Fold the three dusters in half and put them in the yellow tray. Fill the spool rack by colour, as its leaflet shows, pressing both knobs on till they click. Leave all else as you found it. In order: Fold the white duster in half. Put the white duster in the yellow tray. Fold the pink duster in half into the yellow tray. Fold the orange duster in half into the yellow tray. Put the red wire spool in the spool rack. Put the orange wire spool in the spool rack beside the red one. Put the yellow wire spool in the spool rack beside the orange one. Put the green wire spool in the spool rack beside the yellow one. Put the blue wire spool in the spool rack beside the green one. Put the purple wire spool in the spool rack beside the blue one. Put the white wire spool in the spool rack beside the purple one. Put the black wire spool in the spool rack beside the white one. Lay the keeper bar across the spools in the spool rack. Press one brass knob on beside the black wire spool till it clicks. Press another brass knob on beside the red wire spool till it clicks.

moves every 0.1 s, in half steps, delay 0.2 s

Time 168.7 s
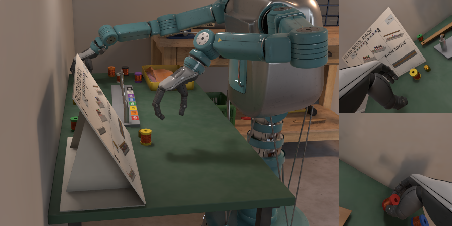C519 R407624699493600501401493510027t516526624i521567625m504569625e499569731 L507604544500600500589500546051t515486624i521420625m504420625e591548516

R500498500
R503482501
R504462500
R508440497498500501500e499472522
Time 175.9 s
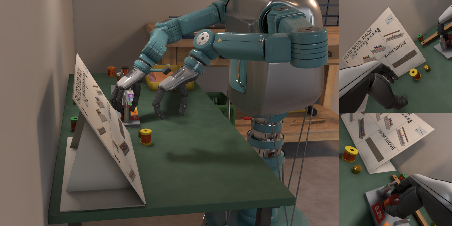C519 R468621595494600496419493442029t516525625i521568626m504569625e500568684 L507604544500600500589500546051t515486624i521420625m504420625e591548516

Rt500494500i500507500m500506500
Rt500490500i500511500m500509500
Rt499491500
hold
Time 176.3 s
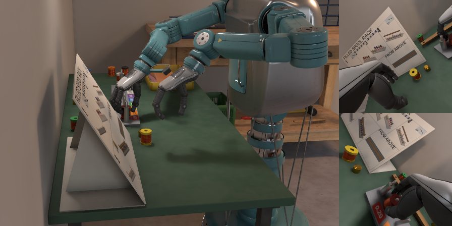C519 R468621595494600496419493442037t516521625i521573626m504574625e500568684 L507604544500600500589500546051t515486624i521420625m504420625e591548516

hold
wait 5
R500498500
R500482500
R500464500
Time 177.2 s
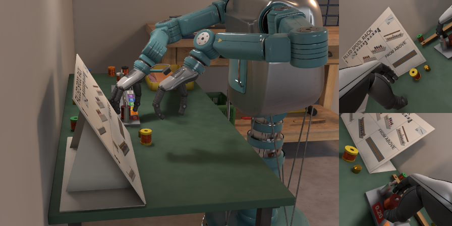C519 R468621595494600496419493442051t515514625i521580626m504580626e500568684 L507604544500600500589500546051t515486624i521420625m504420625e591548516

R500440500e487464506
R499426506e485456509
R492430533500508500500e481462530
R485444563500514500500
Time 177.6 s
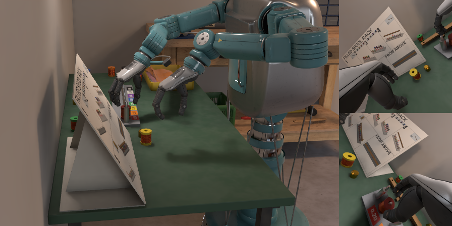C519 R468612595493600496419492442051t515514625i521580626m504580626e499565685 L507604544500600500589500546051t515486624i521420625m504420625e591548516

R478468589500520500500
R474490598500522500500
R474500603500524500500
R474502603502524499500e494498581
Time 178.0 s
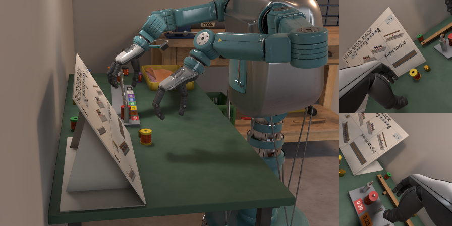C519 R465602610493600496413492452051t515514625i521580626m504580626e495559695 L507604544500600500589500546051t515486624i521420625m504420625e591548516

R474500603502524499500e497494579
R474500603502522499500e504496578
R474500603500522500500e508500577
R474502603500524500500e511498575
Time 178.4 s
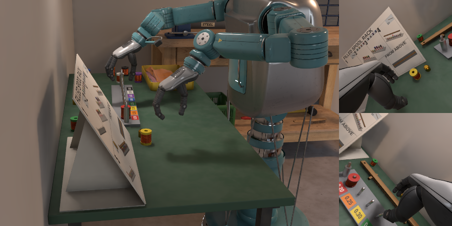C519 R459602631492600498406492467051t515514625i521580626m504580626e493559712 L507604544500600500589500546051t515486624i521420625m504420625e591549516

R474502603501524497500e515498573
R474500603501524497500e518496571
R474500603500522500500e523496571
R474502603500522500500e525496567
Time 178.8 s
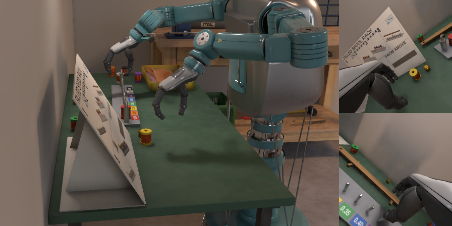C519 R454602653493600499402493484051t515514625i521580626m504580626e496559728 L506604544500600500589500546051t515486624i521420625m504420625e591548516

R474502603500524500500e527494563
R476500602500524500500e530492559
R474500603502524499500
R474500603502524499500
